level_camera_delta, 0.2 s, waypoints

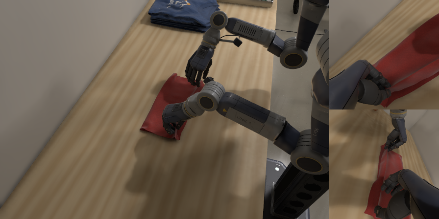R 128 725 775, -1 100 -1, -61 -1 -79, 38, tips 15 20 124, 21 73 126, 4 73 125, -12 74 122, -27 76 109. L 18 744 559, 1 100 0, 94 -1 -35, 0, tips 15 -37 125, 22 -51 126, 3 -51 126, -13 -47 122, -27 -49 110. Base. Camera 778, -2 76 65, 100 3 0

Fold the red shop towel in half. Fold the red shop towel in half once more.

R502510496500490500501t500500500i500501500m500499500r500500500l500500500 L500500500t502485495i499507497m500504498r500500500l500500500 B500500500
